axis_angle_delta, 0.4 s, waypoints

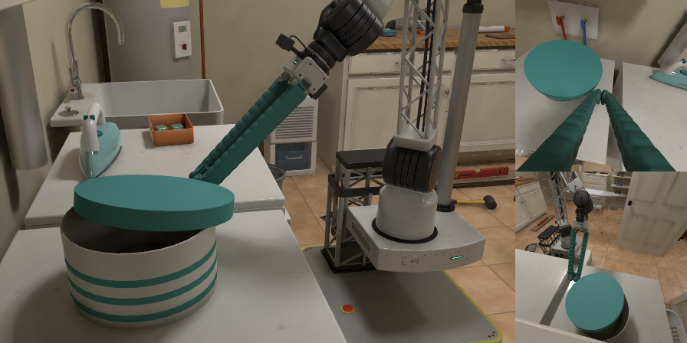R 482 -669 105, 5 -71 -71, -100 -7 1, 0. Camera 1401 -727 501, -91 16 -38, 18 98 0

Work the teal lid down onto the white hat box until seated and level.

position: 2.2 -1.2 0.7; rotation: -0.84 -0.38 0.39 0.2; gripper: 0.1
